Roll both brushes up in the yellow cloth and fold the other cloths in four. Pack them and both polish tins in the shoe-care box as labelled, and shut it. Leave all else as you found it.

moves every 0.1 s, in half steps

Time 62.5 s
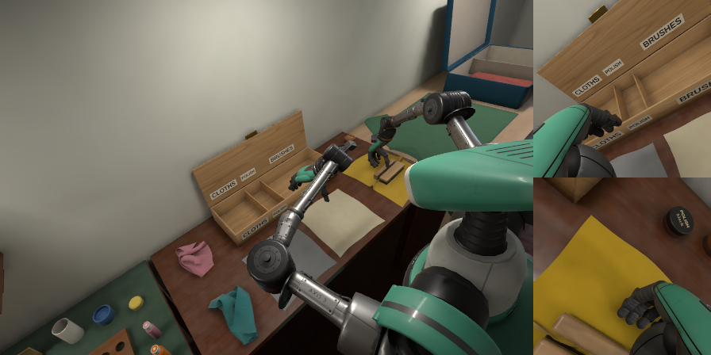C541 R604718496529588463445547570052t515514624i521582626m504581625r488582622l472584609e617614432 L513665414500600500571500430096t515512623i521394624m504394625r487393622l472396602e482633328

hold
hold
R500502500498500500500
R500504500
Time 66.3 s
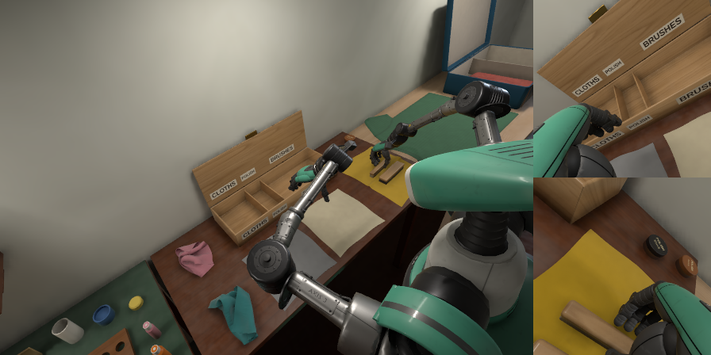C541 R603719497509599490435513575028t515526624i521568625m504570625r488570622l472573609e638610428 L513665414500600500571500430096t515512623i521394624m504394625r487393622l472396602e482633328

R500514498505500503500
R500508498
hold
hold
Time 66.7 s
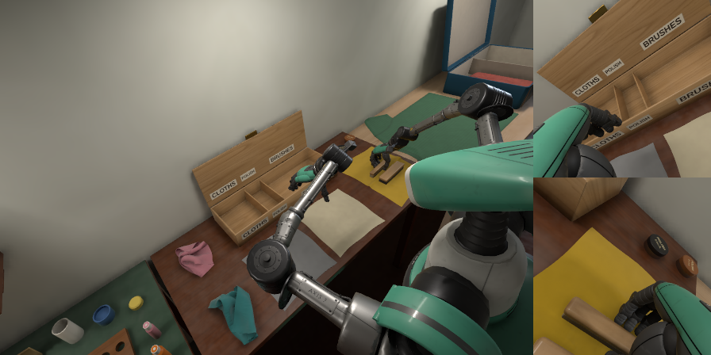C541 R603721497507599492435511575031t515524625i521570625m504570625r488570622l472573609e640612428 L513665414500600500571500430096t515512623i521394624m504394625r487393622l472396602e482633328

Rt500501500i500498500m500498500r500499500l501498500
Rt500505499m500499500
Rt500503500m500498500r500498500l500498500
Ri500501500m500499500r500496500l500496500
R502498498t500504499i500498500
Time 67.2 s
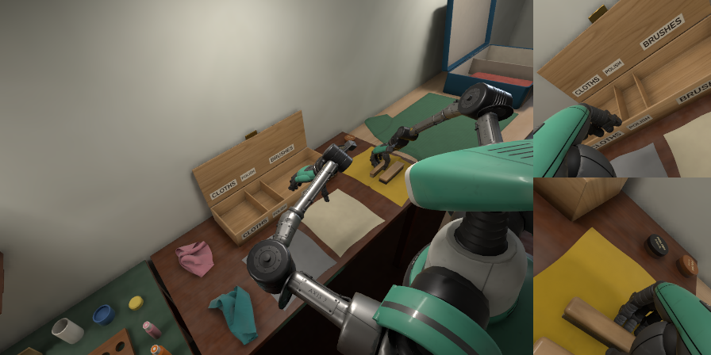C541 R603721497507599492435511575026t515527625i521569625m504568625r488567622l472569609e640612428 L513665414500600500571500430096t515512623i521394624m504394625r487393622l472396602e482633328

Rt500501500m500498500r500498500l500498500
Rt500502500i500499500m500499500r500499500l500499500
R500500500t500505499i500498500m500498500
Rt500503500i500496500m500496500r500497500l500497500
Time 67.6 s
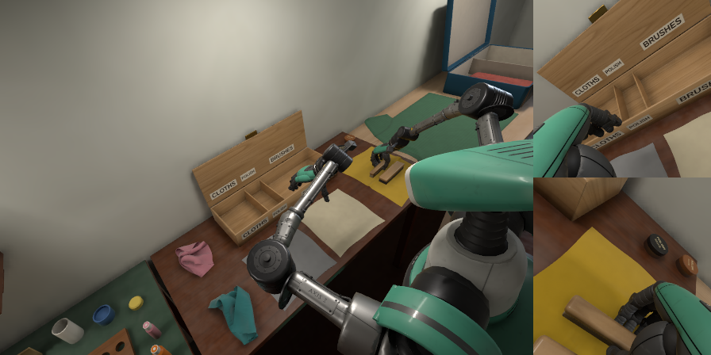C541 R604721497507599492435511575020t515531624i521566625m504566625r488566622l472568609e640612428 L513665414500600500571500430096t515512623i521394624m504394625r487393622l472396602e482633328

Rm500495500r500496500l500496500
Rt500499500i500501500m500501500r500495500l500496500
R500500498t500504499i500499500m500501500r500497500l500497500
Rt501510497i500497499m500500499r500499500
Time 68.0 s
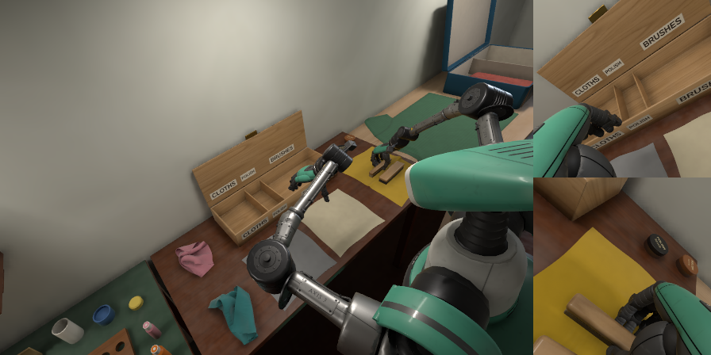C541 R604721497507599492435511575020t515530624i521565625m504565625r488563622l472563609e640612428 L513665414500600500571500430096t515512623i521394624m504394625r487393622l472396602e482633328

Rt501511497i500495499m500498499r500498499
Ri500495498r500497499
Ri500494498m500497499l500499500
hold
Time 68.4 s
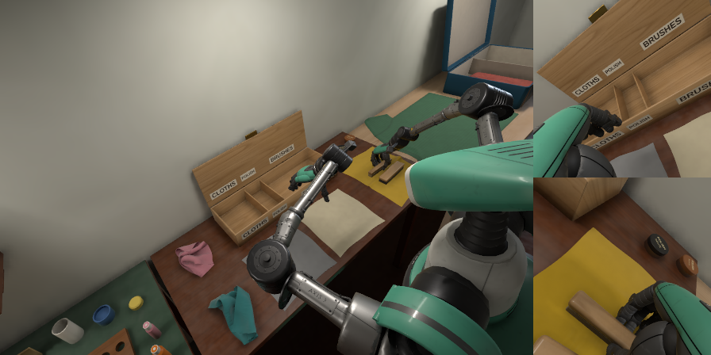C541 R604721497507599492435511575017t516532624i521565625m504564625r487562622l472562609e640612428 L513665414500600500571500430096t515512623i521394624m504394625r487393622l472396602e482633328

Rt500509498
hold
Rm500499500
hold
R500498500
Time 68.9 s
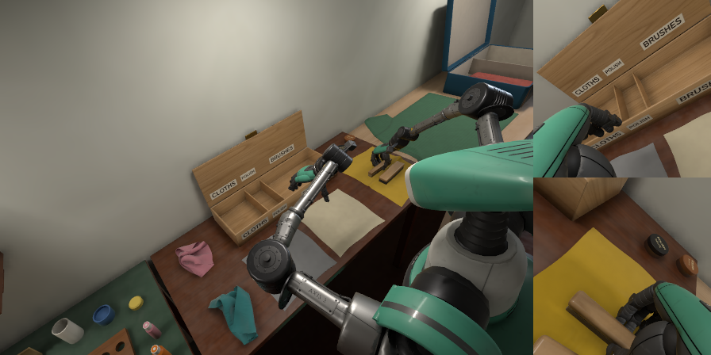C541 R604721497507599492435511575017t516532624i521565625m504564625r487562622l472562609e640612428 L513665414500600500571500430096t515512623i521394624m504394625r487393622l472396602e482633328

R500490498
R502480498
R502470498
R503466497
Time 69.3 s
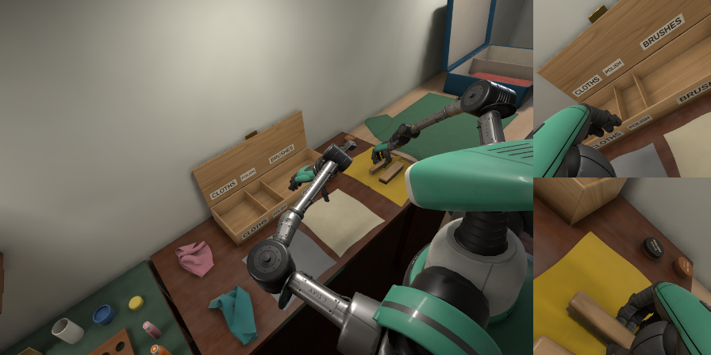C541 R604717497507599492435511575017t516532624i521565625m504564625r487562622l472562609e640609427 L513665414500600500571500430096t515512623i521394624m504394625r487393622l472396602e482633328

R501470494t499509497m500498499
R503476495
R509486490
R512494484500496502500
